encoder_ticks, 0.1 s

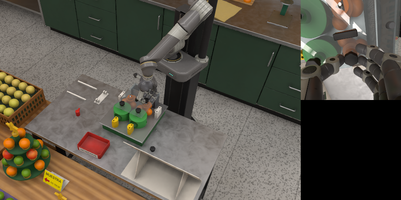R joints -87 29 -79 136 27 53 143, 403 103 202, 1 -1 -100, -100 -2 -1, 28, tips 0 -25 176, 30 18 177, 0 26 179, -30 18 176. Torso joints 811. Base. Camera 1385 1008 1572, -52 -46 -72, -69 72 4
1055,2381,1148,3596,2360,2654,3674,28,0,-25,176,30,18,177,0,26,179,-30,18,176,811,0,0,2048

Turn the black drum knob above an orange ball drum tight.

1061,2332,1164,3595,2305,2630,3569,34,0,-29,176,30,23,177,0,30,178,-30,23,176,811,0,0,2048
